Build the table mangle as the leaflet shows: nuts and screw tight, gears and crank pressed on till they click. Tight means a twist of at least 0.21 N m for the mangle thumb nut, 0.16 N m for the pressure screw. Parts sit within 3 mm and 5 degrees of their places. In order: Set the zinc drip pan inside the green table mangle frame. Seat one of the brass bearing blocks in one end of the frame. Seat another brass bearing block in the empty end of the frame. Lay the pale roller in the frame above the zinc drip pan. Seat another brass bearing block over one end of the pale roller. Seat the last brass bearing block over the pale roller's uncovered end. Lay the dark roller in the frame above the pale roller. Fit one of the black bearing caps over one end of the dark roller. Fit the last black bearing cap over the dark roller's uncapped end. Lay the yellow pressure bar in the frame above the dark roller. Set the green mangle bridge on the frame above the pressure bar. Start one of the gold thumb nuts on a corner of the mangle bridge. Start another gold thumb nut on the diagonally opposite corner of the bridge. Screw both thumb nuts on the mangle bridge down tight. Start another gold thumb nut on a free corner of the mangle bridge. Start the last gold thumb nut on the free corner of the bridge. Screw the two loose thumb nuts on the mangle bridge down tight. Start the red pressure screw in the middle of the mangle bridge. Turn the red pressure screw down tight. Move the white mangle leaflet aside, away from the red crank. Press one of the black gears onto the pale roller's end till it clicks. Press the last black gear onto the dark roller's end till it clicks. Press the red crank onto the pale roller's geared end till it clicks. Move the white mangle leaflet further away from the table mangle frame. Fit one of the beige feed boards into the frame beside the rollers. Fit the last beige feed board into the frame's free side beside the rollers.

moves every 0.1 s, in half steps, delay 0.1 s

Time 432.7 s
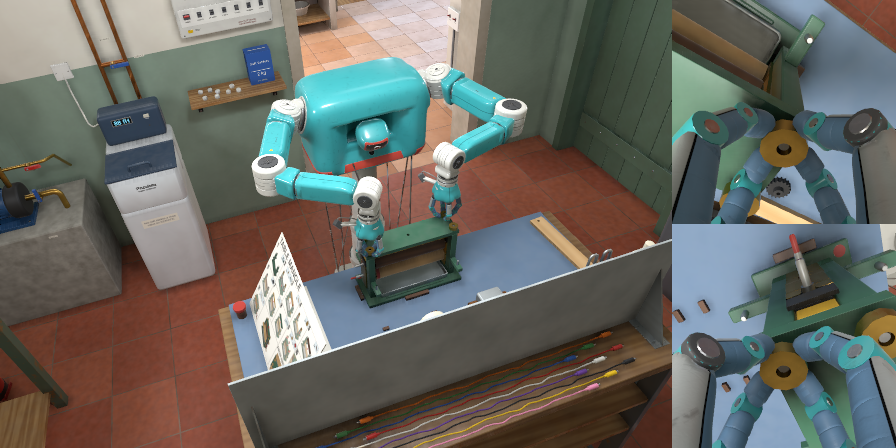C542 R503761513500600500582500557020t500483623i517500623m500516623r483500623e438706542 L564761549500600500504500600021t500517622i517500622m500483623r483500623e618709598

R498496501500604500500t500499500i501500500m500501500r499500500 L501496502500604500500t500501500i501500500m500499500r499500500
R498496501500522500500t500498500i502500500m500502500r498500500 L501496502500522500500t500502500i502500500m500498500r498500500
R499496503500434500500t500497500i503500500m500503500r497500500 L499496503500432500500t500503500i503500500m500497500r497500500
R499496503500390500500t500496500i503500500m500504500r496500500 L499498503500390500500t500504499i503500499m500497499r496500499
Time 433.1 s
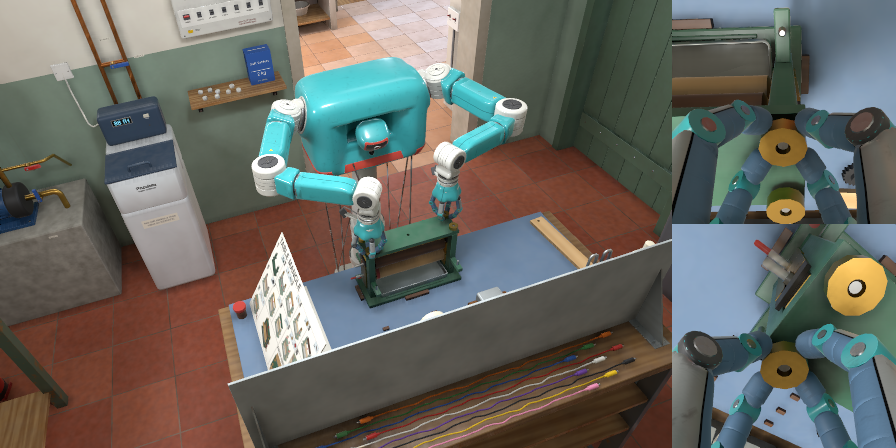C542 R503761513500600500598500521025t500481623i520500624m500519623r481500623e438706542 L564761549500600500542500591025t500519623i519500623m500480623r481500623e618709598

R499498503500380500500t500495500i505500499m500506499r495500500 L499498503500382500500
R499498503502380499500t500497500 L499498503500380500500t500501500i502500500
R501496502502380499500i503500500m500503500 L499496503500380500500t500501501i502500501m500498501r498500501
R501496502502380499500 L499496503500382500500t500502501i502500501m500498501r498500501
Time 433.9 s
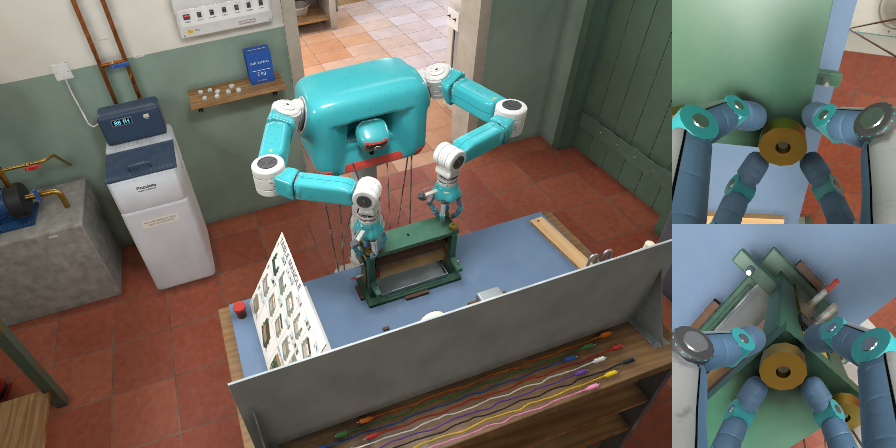C542 R503761513500600500461500592035t500476623i525500623m500525623r476500623e437707542 L564761549500600500403500524034t500524623i523500623m500476623r476500623e618709598

R501496502502380499500 L499498503498380501500
R499496503502380499500 L499498503498380501500
R499496503500380500500 L499496503500382500500
R499498503499380498500 L499498503500382500500
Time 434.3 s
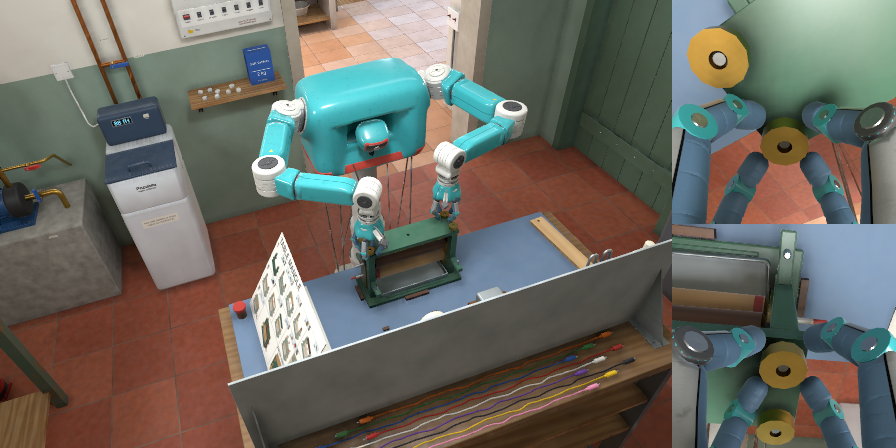C542 R503761513500600500404500528034t500476623i525500623m500524623r476500623e438707542 L564761549500600500420500440034t500524623i524500623m500476623r476500623e618710598

R501498502501382497500 L498498501500380500500
R501498502502382499500 L498498501500380500500
R499496503502380499500 L501498502500380500500
R499496503500380500500 L501496502500380500500
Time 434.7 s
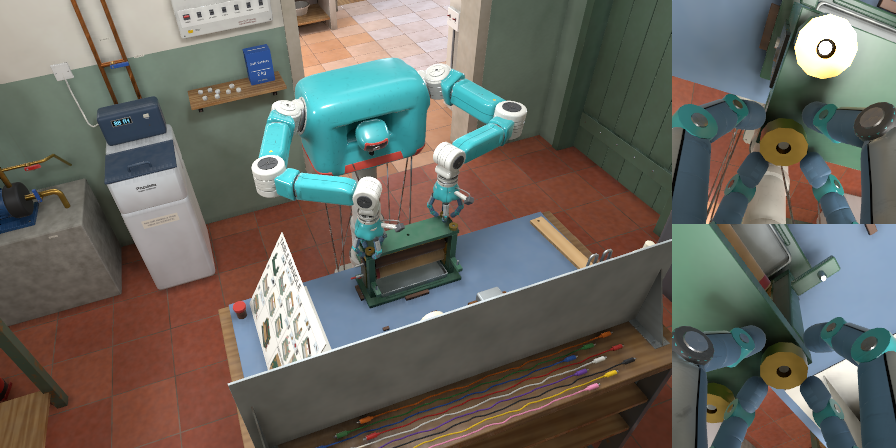C542 R503761513500600500417500444034t500476623i525500623m500524623r476500623e438707542 L564761549500600500496500400034t500524623i524500623m500476623r476500623e618711598

R498496501500380500500 L499496503500380500500
R499498503502380499500 L499496503500380500500
R501498502502382499500 L499498503500382500500
R501498502502382499500 L501498502500382500500
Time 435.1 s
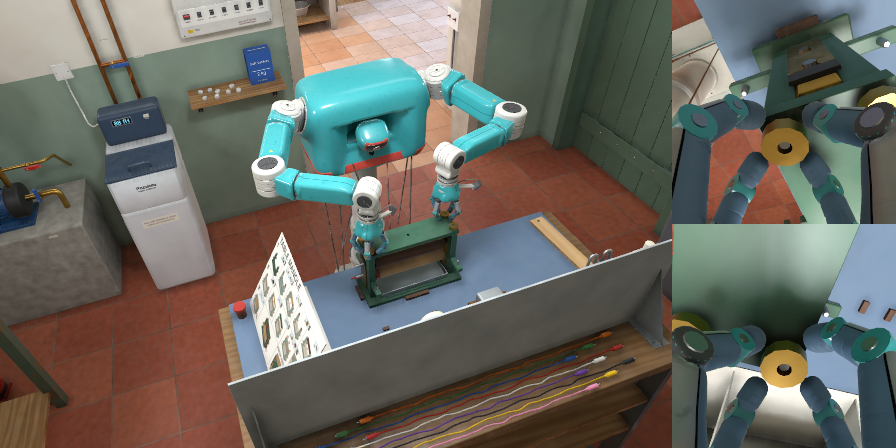C542 R503761513500600500492500400034t500476623i525500623m500524623r476500623e438707542 L564761549500600500575500434034t500524623i524500623m500476623r476500623e618712598

R499496503500380500500t500504500i495500500m500496500r504500500 L499498503500380500500t500496500i496500500m500504500r505500500
R499496503500380500500t500509500i491500500m500492500r509500500 L499496503500380500500t500490500i490500500m500510500e501512502
R498498501502388499500t500505498i492500497m500493497r507500497 L499496503500390500500t500494500m500505500r506500500
R501498502502430499500t500502500i497500500m500497500r502500500 L499498503500430500500t500495500i495500500m500505500r506500500
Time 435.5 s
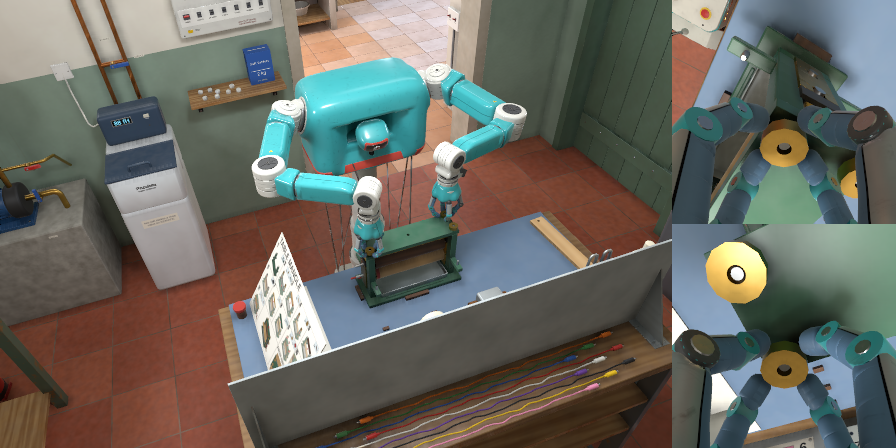C542 R503761513500600500571500430025t500481623i520500624m500520623r480500623e438707542 L564761550500600500599500516024t500518623i519500623m500481623r479500623e618713598

R499498503500474500500t500501500i499500500r501500500 L500498500500474500500t500500499i499500500m500500499r503500500
Rt500508498i490500497m500491497r509500497 Lt500493496i490500495m500511495r509500495
Rt500514494i481500491m500482491r519500491 Lt500486493i481500489m500520489r518500490
Rt500514492i479500488m500479488r520500489 L499498503t500482491i474500484m500526485r523500486
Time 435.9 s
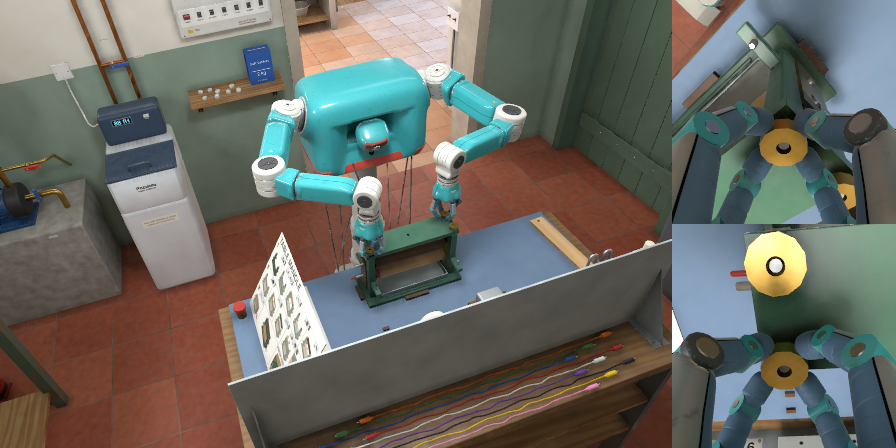C542 R503761513500600500585500447022t500483623i518500623m500518623r482500623e438707542 L564761549500600500593500536022t500517623i517500623m500482623r482500623e618714598

Rm500480489 Lt500488494i482500490m500518491r516500492
R500496500500526500500t500513493 L499496503500526500500
R500496500500574500500i481500489 L499496503500572500500
R501496502498608501500 L499498503500606500500
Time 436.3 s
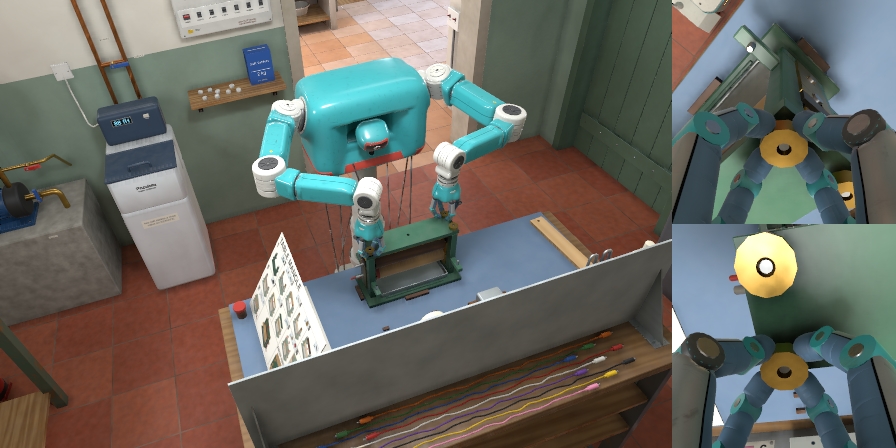C542 R503761513500600501576501435020t500483622i517500623m500517622r483500622e438708542 L564761550500600500598500522021t500516623i516500623m500483623r482500623e618714598

R501496502498618501500t500515492i479500487m500479488r521500488 L499498503500618500500
R500496500498618501500i478500487m500478487r522500488 L499496503500620500500
R498496501498620501500 L499496503500620500500
R498496501498620501500 L499496503498620501500t500486493i480500489m501520489r518500490
